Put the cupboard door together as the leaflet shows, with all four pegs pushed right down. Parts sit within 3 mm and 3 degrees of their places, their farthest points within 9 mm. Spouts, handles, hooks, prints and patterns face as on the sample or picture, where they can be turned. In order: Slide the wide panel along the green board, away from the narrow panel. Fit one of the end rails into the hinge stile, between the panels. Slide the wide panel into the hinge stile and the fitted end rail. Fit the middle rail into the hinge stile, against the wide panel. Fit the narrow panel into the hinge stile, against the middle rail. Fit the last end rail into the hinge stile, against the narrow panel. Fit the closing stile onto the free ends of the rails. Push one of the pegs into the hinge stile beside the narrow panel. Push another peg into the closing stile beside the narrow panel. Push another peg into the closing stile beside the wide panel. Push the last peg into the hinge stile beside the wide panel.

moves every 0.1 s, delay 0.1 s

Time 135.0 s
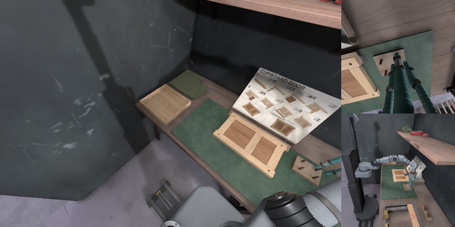C553 R701676289501600500596499472032e647587267

R501515500500500500496
R501514500
R501511500
R500505500
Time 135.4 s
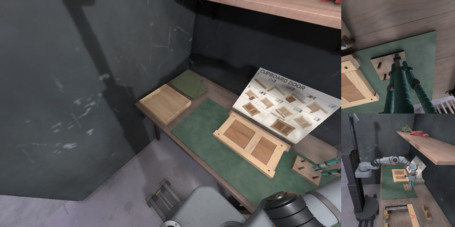C553 R702683289501600500596499472026e649591268

R500501500
hold
R500500500499500500474
hold
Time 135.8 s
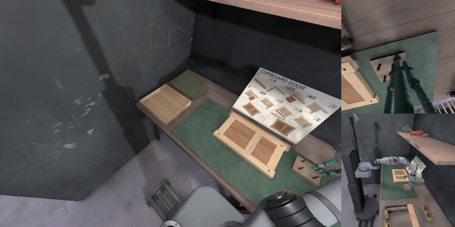C553 R702683289501600500596499472026e649591268

R500500500500500500500
hold
hold
hold
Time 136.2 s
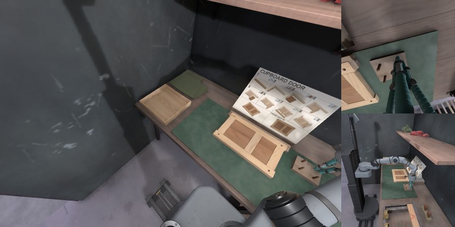C553 R702683289501600500596499472009e649591268

hold
hold
hold
hold
R500498500
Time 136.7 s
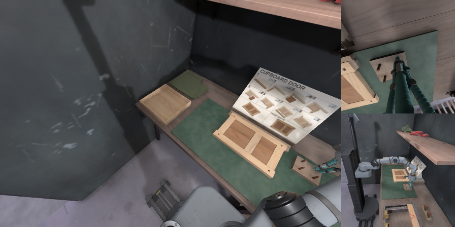C553 R702683289501600500596499472008e649591268

R500494500
R500487501
R498482502
R492480509
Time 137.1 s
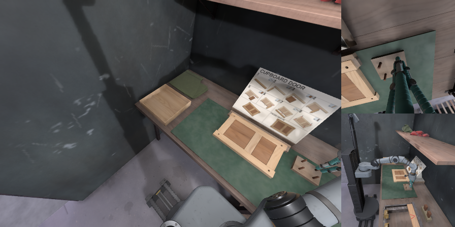C553 R701678289502600500596498472008e648589268

R485480518
R477484528
R471490534
R469497537
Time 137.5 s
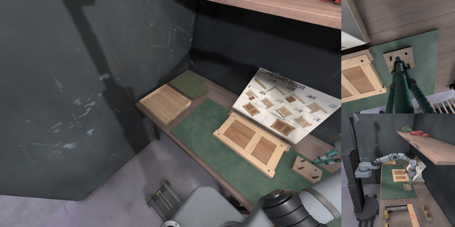C553 R692671301502600500596498472008e641582274

R469502538
R469505537
R471505535
R476506530
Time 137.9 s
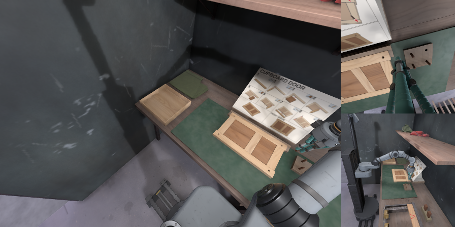C553 R679673317501600500596499472008e632581285

R481507524
R488507515
R494507507
R498506502
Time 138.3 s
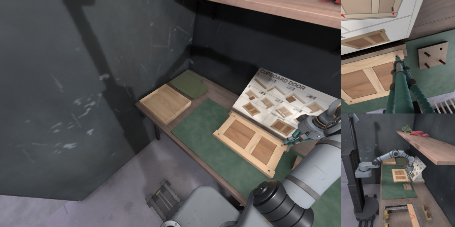C553 R673676324501600500596499472008e629582290

R500504500
hold
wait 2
R500501500
R500503500
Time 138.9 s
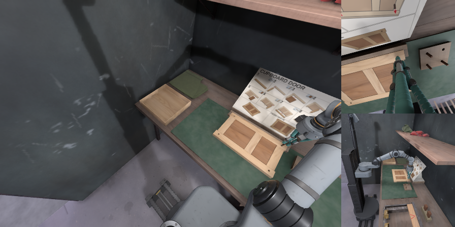C553 R673677324501600500596499472008e629582290

R500505500501500501500
R500506500
R500507499
R500507499
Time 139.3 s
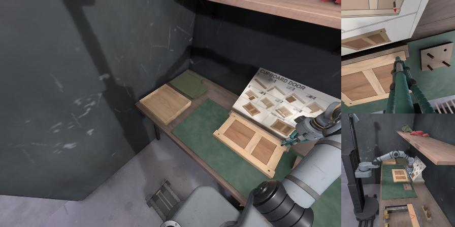C553 R673679324500600501596500472008e630583290

R500506500
R499506500
R499507500
hold
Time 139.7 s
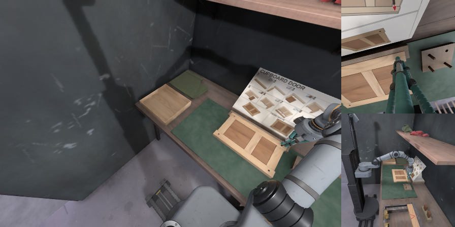C553 R673680325501600501596500472008e630584290

hold
R500506500
R500508500
R500510499
R499512499
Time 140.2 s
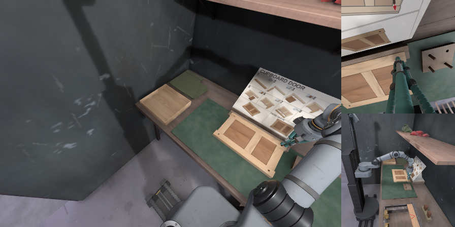C553 R674681325501600501596500472008e631584290

R499514499
R500514499
R500513499
R500511499
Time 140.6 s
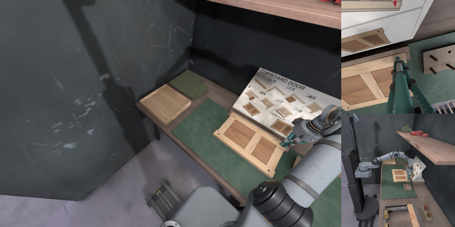C553 R674684325501600501596500472008e631585291

hold
hold
R500505499
R500501500499500500518
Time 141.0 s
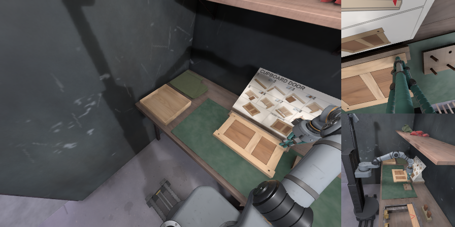C553 R673683325501600501596500472008e631585290

R500499500
hold
hold
hold
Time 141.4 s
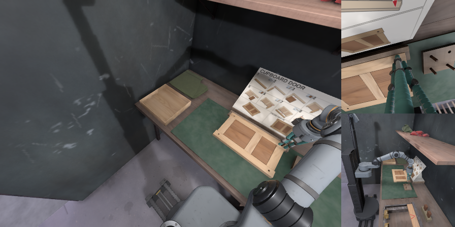C553 R673683324501600501596499472026e631585290

hold
hold
hold
R500496500
R500491499500500500503
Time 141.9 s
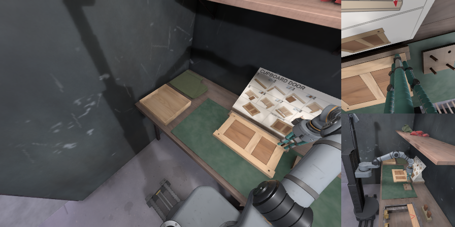C553 R673683324501600501596499472026e630585290

R502485497
R505481494
R512483484
R519488473
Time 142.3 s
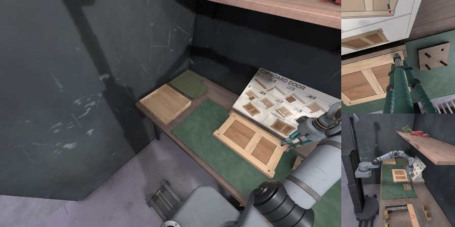C553 R676675321501600501596499472029e631581287

R524495466e512499482
R526499464
R523503468
R520505473499500500503
